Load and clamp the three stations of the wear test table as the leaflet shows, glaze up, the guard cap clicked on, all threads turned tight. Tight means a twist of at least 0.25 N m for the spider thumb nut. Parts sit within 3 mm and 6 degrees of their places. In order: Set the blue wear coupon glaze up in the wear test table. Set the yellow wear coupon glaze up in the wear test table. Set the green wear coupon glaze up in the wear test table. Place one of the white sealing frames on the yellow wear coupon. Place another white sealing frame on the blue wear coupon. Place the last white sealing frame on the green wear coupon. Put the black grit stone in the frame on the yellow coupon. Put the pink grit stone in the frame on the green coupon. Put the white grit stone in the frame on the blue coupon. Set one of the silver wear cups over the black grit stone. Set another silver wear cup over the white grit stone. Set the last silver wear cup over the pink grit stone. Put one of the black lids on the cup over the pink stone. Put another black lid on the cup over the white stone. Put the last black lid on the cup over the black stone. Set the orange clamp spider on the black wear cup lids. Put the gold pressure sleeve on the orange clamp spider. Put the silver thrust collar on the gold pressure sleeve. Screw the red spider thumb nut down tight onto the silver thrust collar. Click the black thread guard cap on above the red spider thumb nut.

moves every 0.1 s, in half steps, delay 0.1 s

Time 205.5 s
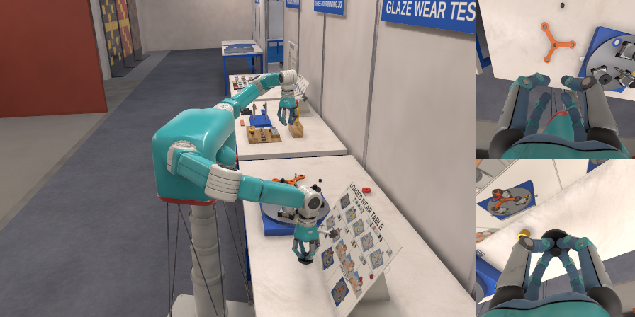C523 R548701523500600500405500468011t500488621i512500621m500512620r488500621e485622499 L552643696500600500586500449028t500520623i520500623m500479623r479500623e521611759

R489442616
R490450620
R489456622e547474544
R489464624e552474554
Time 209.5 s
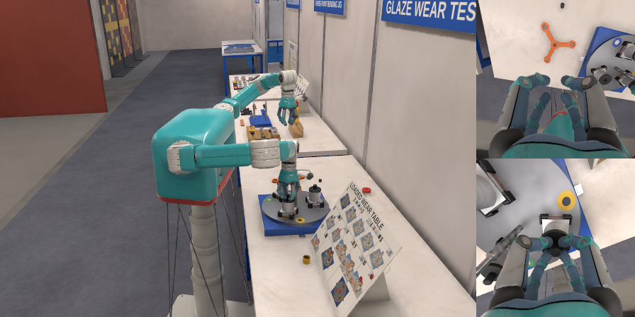C523 R543692601500600500405500468017t500485621i515500621m500515621r485500621e516618537 L552643696500600500586500449029t500521623i521500623m500479623r479500623e521611759

R485422468t500497501i503500501m500503501r497500501e473450466 L527574521500486500500
R474414442t500497502i504500502m500504502r496500502e457448443 L529592522500482500500
R466414420t500497502m500504502e441454425 L530602520501476498500r499500500
R461418410r497500501e431458420 L528610517501472498500
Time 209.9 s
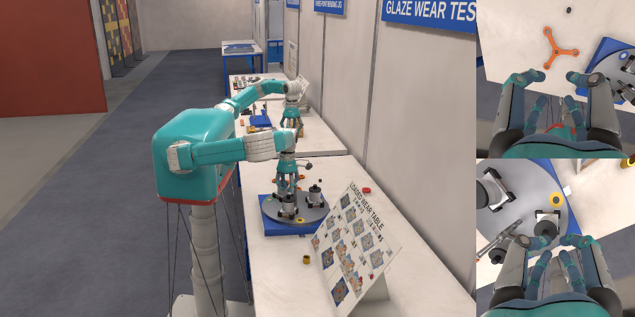C523 R540677594501600500405500468022t500482622i518500622m500517622r482500622e510608530 L558659700499600500591500458046t500530623i530500623m500470623r470500623e520615762

R457426407i502500500e424468422 L526612517500472500500
R459430403499500502500t500499500m500501500e416472426 L522614515500472500500
R457436401i501500500m500501500 L519614514501472498500
R456440398 L515612511501474498500
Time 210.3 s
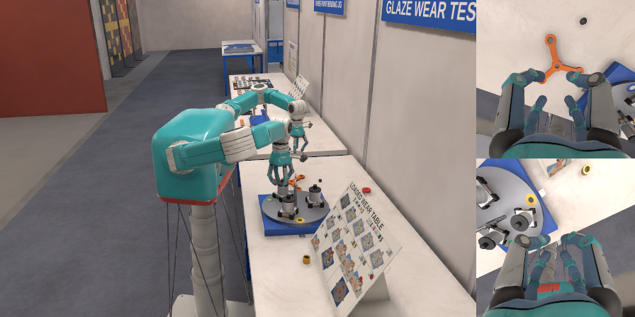C523 R531661574500600500405500468026t500480623i520500623m500520623r480500623e493600512 L564684704499600500598501478047t500530623i530500623m500470623r470500623e522624762

R455446396 L512602510501478498500
R455450396 L508588507501482498500
R457458403 L505568504499488497500
R461466415 L503548503498494499500e506516495
